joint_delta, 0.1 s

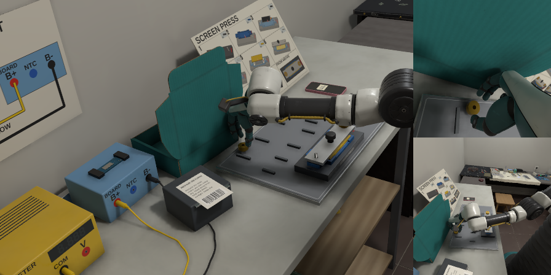R joints 34 3 54 -26 -62 52, 606 -328 50, 1 0 -100, 70 -72 1, 36, tips 15 22 124, 24 73 126, 7 72 125, -10 40 66, -21 39 60. Torso joints 444. Base. Camera 280 760 771, 31 -79 -53, -95 -29 -12

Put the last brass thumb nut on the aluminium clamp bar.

R501497466489529519499t500500500m500500500r500500500l500500499 B500500500
